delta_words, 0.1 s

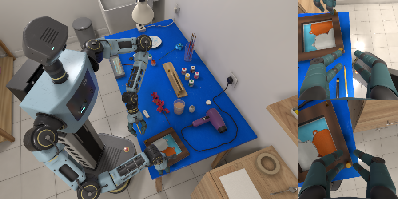R 31 1128 327, 25 97 5, 17 1 -99, 23, tips 19 -20 131, 19 20 132, -19 20 131, -19 -20 131. L -111 1085 510, 15 85 -51, -96 0 -29, 27, tips 18 22 131, 19 -22 131, -19 -22 131, -19 22 131. Base. Camera 1185, -4 83 56, 100 5 0

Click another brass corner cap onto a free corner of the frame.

R right 1 up 1 away 1 tipnear 2 tipleft 9t500500500i500499500m500500500r500500500 L right 0 open 1t500500500i500500500m500500500r500500500 B500500500
